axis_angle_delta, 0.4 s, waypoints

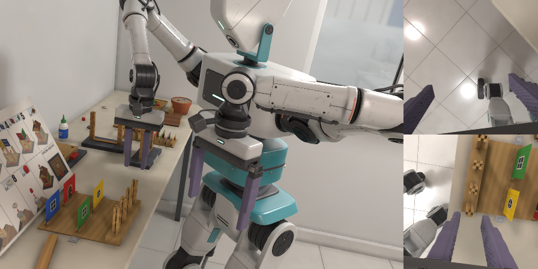R 362 -92 164, 0 0 -100, 73 -69 0, 36. L 380 290 254, 0 1 -100, 14 -99 -1, 128. Base. Camera 854 774 675, -60 -71 -37, -80 59 15

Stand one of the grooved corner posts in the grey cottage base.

right position: 0.0 0.1 -2.5; rotation: 0.24 -0.13 -0.96 1.5
left position: 0.0 0.0 0.0
